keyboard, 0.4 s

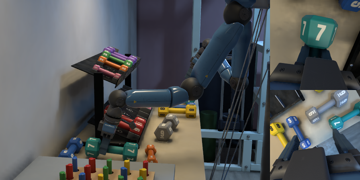R 346 373 2208, -41 88 24, 50 0 87, 94. L -128 544 1396, -27 96 3, 10 0 100, 31. Base. Camera 587, 0 21 98, 100 0 0

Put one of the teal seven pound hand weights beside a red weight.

L> d20 r35 s2 i1 j16 x10
